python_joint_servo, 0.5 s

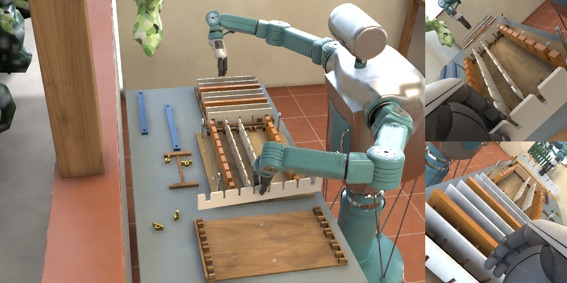R joints 97 66 -75 42 116 -108 -108, 481 -542 894, 0 0 -100, 0 100 0, 19, tips 15 30 124, 23 63 125, 6 64 126. L joints 125 63 -112 92 133 -70 -68, 513 292 923, 0 0 -100, -5 100 0, 0, tips 15 -40 124, 23 -55 125, 6 -55 125. Torso joints 187. Base. Camera 885 1473 1933, -15 -81 -56, -99 17 2
right.servo_j([1.701, 1.151, -1.308, 0.735, 2.033, -1.880, -1.879])
right.gripper.move(0.019)
right.move_thumb(0.015, 0.030, 0.124)
right.move_index(0.023, 0.063, 0.125)
right.move_middle(0.006, 0.064, 0.126)
left.servo_j([2.175, 1.096, -1.953, 1.598, 2.324, -1.215, -1.179])
left.gripper.move(0.000)
left.move_thumb(0.015, -0.040, 0.124)
left.move_index(0.023, -0.055, 0.125)
left.move_middle(0.006, -0.055, 0.125)
torso.move(0.187)
base.move(0.000, 0.000, 0.000)

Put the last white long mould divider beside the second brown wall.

right.servo_j([1.700, 1.150, -1.309, 0.734, 2.033, -1.879, -1.880])
right.move_index(0.023, 0.064, 0.125)
right.move_middle(0.006, 0.064, 0.125)
left.servo_j([2.354, 1.094, -2.011, 1.868, 2.149, -0.978, -0.562])
left.move_thumb(0.017, -0.057, 0.118)
left.move_index(0.022, -0.047, 0.122)
left.move_middle(0.005, -0.047, 0.121)
